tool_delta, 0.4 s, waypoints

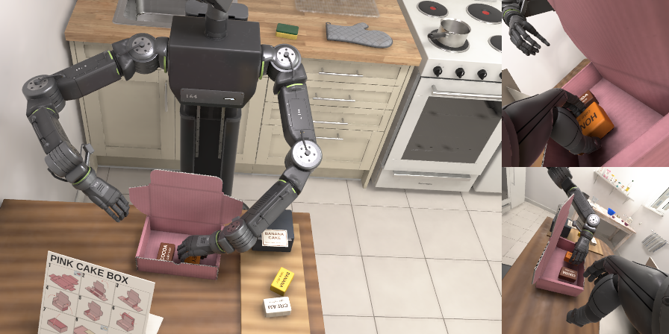R -257 1125 900, 7 98 16, 91 0 -40, 60, tips 12 3 105, 17 75 105, 3 75 105, -10 76 102, -23 78 91. L -38 1291 873, -19 98 8, 98 20 -11, 40, tips 13 -12 104, 18 -64 105, 3 -64 105, -11 -65 102, -23 -65 92. Base. Camera 2148, 7 72 69, 99 -10 0

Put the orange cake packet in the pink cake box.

R500500500500500500499i500500500m500500500r500500500l500500500 L500504516500499500503t500501500i500498500m500499500r500498500l500498500 B500500500
